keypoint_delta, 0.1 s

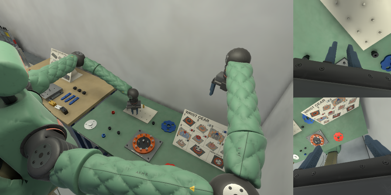R 346 550 592, 0 100 0, 69 0 -73, 110. L -129 1055 985, 0 100 0, 100 0 1, 26. Base. Camera 1159, -2 67 74, 100 3 0

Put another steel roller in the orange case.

R499500500 L494498556499501500499501500
